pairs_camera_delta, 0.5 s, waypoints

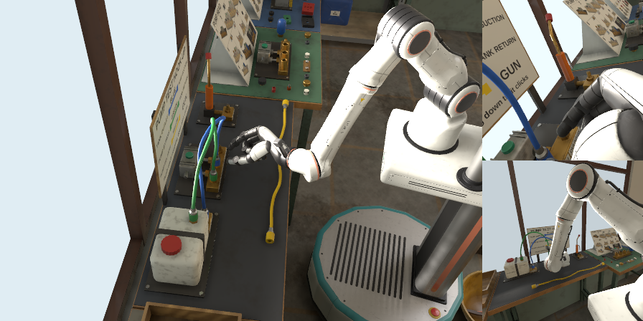R -27 -23 1438, -87 31 39, 2 -76 65, 19, tips 21 38 177, 21 95 178, 9 62 105, -14 57 93, -30 55 84. Camera 1115, 4 -69 -72

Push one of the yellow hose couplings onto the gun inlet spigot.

position x=+12 y=-16 z=+17 rotation rx=+4.6 ry=+2.0 rz=-5.6 grip=-1 thumb thumb_x=+0 thumb_y=+0 thumb_z=+0 index index_x=+1 index_y=+0 index_z=+0 middle middle_x=+0 middle_y=+0 middle_z=+0 ring ring_x=+0 ring_y=+0 ring_z=+0 little little_x=+0 little_y=+0 little_z=+0
